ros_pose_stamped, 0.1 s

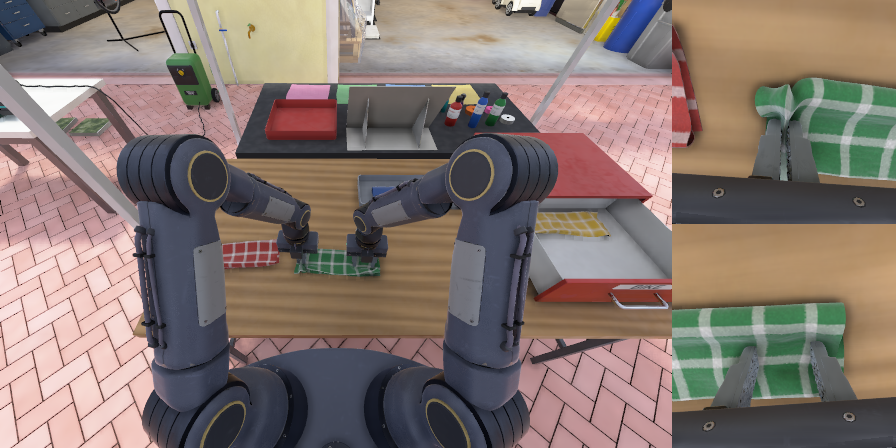R 431 -86 15, 0 0 -100, -5 -100 0, 45. L 444 108 15, 0 1 -100, -4 -100 -1, 5. Base. Head 0 52. Camera 48 0 693, 62 0 -78, 0 -100 0
right_pose: {position: {x: 0.4314, y: -0.0861, z: 0.0151}, orientation: {x: 1.000, y: -0.024, z: 0.002, w: 0.001}}
right_gripper: {position: 0.0448}
left_pose: {position: {x: 0.4437, y: 0.1077, z: 0.0154}, orientation: {x: -1.000, y: 0.022, z: -0.002, w: 0.007}}
left_gripper: {position: 0.0050}
base: {forward: 0.0000, left: 0.0000, turn_left: 0.000}
head: {pan: -0.001, tilt: 0.900}

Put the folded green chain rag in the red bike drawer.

right_pose: {position: {x: 0.4308, y: -0.0870, z: 0.0135}, orientation: {x: 1.000, y: -0.025, z: 0.000, w: 0.002}}
right_gripper: {position: 0.0456}
left_pose: {position: {x: 0.4434, y: 0.1075, z: 0.0116}, orientation: {x: -1.000, y: 0.022, z: -0.001, w: 0.007}}
left_gripper: {position: 0.0000}
base: {forward: -0.0001, left: 0.0000, turn_left: 0.000}
